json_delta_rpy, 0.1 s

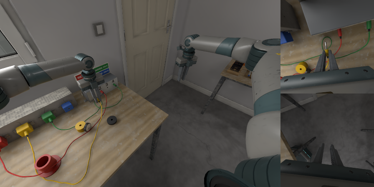R 675 -540 106, 1 0 -100, 0 -100 0, 24. L 701 49 68, -1 0 -100, 34 -94 0, 12. Base. Camera 135 -31 590, 69 -25 -68, -34 -94 0

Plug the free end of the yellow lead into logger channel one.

{"left": {"position": {"x": 2.4, "y": 1.0, "z": -1.9}, "rotation": {"roll": 0.2, "pitch": 0.0, "yaw": 0.8}, "grip": 0.00}}
